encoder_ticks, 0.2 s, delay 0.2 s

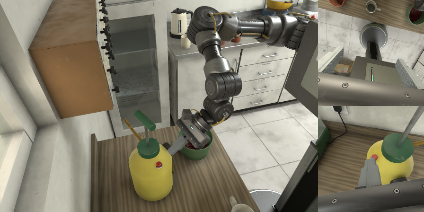R joints 103 7 -115 105 -62 -44 162, 625 -33 267, 76 12 -64, 32 -93 20, 0. L joints 156 21 -89 115 -82 66 -170, 293 120 608, 0 0 -100, 0 -100 0, 110. Torso joints 896. Camera 739 432 872, -13 -75 -65, -97 22 -6
3218,2124,743,3243,1341,1551,3889,0,3818,2285,1034,3355,1118,2795,113,110,896

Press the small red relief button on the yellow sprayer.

3208,2122,737,3216,1363,1552,3865,1,3818,2284,1033,3354,1117,2795,111,110,896
